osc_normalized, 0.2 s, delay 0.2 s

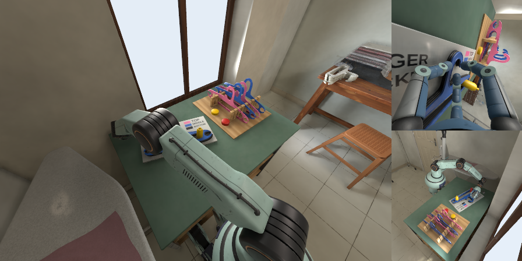R 596 -38 49, 1 -85 -52, -43 -48 77, 20, tips 0 -19 147, 15 9 147, -16 9 146. Base. Camera 40 163 668, 52 -40 -75, -61 -80 0

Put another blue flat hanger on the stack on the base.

[0.000, 0.000, 0.000, 0.000, 0.000, 0.000, 0.72, 0.000, 0.000, 0.000, 0.000, 0.000, 0.000, 0.000, 0.000, 0.000, 0.000, 0.000, 0.000]
